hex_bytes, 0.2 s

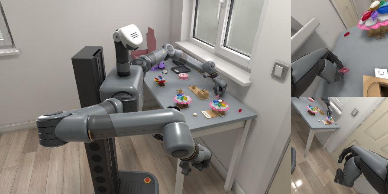R 149 554 481, -1 100 0, 79 1 61, 8, tips 17 29 108, 25 63 109, 6 44 75, -13 40 67. L 529 739 1326, 0 100 0, -83 0 56, 2, tips 15 -33 123, 25 -58 125, 6 -44 68, -13 -40 61. Base. Camera 757, -1 49 87, 100 1 0

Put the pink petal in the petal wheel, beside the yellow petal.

800800800800800800EBA80080080080080080080080080080080080085283A78C800800800FFF80E8077FE8008008008008007E87FF8007E8800800800
